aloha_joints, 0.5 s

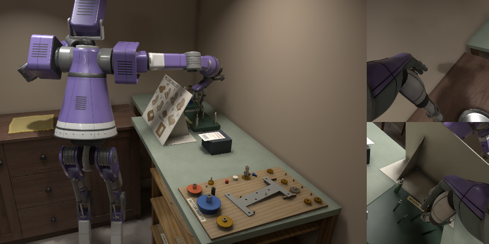R joints 108 78 -119 54 127 -104 -146, 286 -550 133, -2 3 -100, -48 88 4, 6, tips 14 31 124, 23 49 124, 6 55 126, -10 43 55. L joints 69 43 -41 117 44 -99 48, 496 175 245, 0 0 -100, -100 0 0, 96, tips 15 12 123, 21 -106 124, 4 -106 125, -13 -107 122. Torso joints 512. Base. Camera -1392 -429 725, 92 -2 -39, 0 -100 4
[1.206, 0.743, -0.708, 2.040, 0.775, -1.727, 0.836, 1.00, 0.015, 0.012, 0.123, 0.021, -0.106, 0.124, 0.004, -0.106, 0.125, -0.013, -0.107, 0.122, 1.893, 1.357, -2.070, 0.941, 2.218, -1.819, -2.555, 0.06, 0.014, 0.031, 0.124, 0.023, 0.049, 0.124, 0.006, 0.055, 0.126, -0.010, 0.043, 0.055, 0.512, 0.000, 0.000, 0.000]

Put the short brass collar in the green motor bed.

[1.206, 0.743, -0.708, 2.040, 0.776, -1.727, 0.836, 1.00, 0.015, 0.012, 0.123, 0.021, -0.106, 0.124, 0.004, -0.106, 0.125, -0.013, -0.107, 0.122, 1.877, 1.341, -2.068, 0.933, 2.218, -1.815, -2.574, 0.00, 0.013, 0.041, 0.122, 0.023, 0.049, 0.124, 0.006, 0.045, 0.121, -0.010, 0.042, 0.056, 0.512, 0.000, 0.000, 0.000]
